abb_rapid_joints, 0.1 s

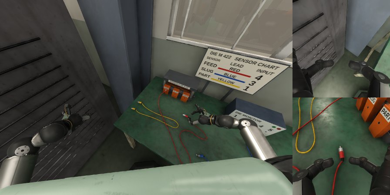R joints -20 40 22 101 -62 -7 110, 462 -382 42, 57 46 -68, 70 -71 11, 32, tips 0 -26 129, 23 103 129, 0 24 131, -23 103 129. L joints -23 32 23 135 -53 -52 155, 476 369 168, 75 6 -66, 0 -100 -9, 31, tips 0 25 129, 23 -102 129, 0 -24 131, -23 -103 129. Torso joints 767. Base. Camera 128 -8 719, 63 -6 -77, -9 -100 0
T_ROB_R: MoveAbsJ [-20.3,39.6,21.9,100.8,-62.0,-7.4,110.0], vmax, fine, tool0;
T_ROB_R: g_MoveTo 32.2;
T_ROB_R: Set_thumb [0.0,-25.8,129.1];
T_ROB_R: Set_index [23.0,102.8,129.0];
T_ROB_R: Set_middle [0.0,24.1,131.0];
T_ROB_R: Set_ring [-23.0,102.8,128.7];
T_ROB_L: MoveAbsJ [-22.9,32.2,23.3,135.1,-52.7,-52.5,155.3], vmax, fine, tool0;
T_ROB_L: g_MoveTo 31.5;
T_ROB_L: Set_thumb [0.0,25.4,128.9];
T_ROB_L: Set_index [23.0,-102.3,129.3];
T_ROB_L: Set_middle [0.0,-23.8,130.9];
T_ROB_L: Set_ring [-23.0,-102.7,129.0];
Set_torso [767.2];
Set_base [0.0,0.0,0.0];

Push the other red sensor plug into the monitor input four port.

T_ROB_R: MoveAbsJ [-20.2,39.3,21.5,100.4,-61.7,-7.5,109.3], vmax, fine, tool0;
T_ROB_R: g_MoveTo 32.6;
T_ROB_R: Set_thumb [0.0,-25.6,129.5];
T_ROB_R: Set_index [23.0,103.2,129.0];
T_ROB_R: Set_middle [0.0,24.2,130.9];
T_ROB_R: Set_ring [-23.0,102.7,128.8];
T_ROB_L: g_MoveTo 31.7;
T_ROB_L: Set_thumb [0.0,25.3,128.9];
T_ROB_L: Set_index [23.0,-102.2,129.4];
T_ROB_L: Set_middle [0.0,-23.9,130.9];
T_ROB_L: Set_ring [-23.0,-103.1,128.6];
